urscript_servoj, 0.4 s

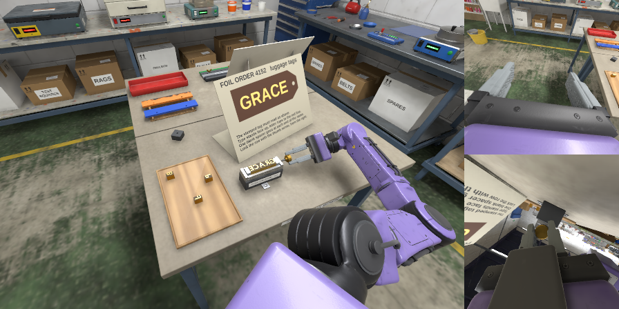R joints 128 135 62 82 -8 -115 85, 273 -581 925, 62 71 -34, -73 36 -57, 24. L joints 148 113 77 141 -68 -76 -149, 422 333 1236, 89 -29 -34, -35 -93 -12, 94. Torso joints 739. Base. Head -50 46. Camera 102 -62 1457, 45 -54 -71, -77 -64 0
servoj([2.2348, 2.3556, 1.0738, 1.4242, -0.1407, -1.9985, 1.4914]) # right
rq_move(190) # right
servoj([2.5857, 1.9765, 1.3423, 2.4556, -1.1861, -1.3314, -2.5959]) # left
rq_move(0) # left
set_torso([0.739])
set_base([0.000, 0.000, 0.0000])
set_head([-0.8719, 0.7942])

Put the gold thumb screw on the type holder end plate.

servoj([2.2339, 2.3728, 1.0686, 1.4684, -0.1653, -1.9628, 1.4886]) # right
rq_move(254) # right
set_base([0.000, 0.000, 0.0002])
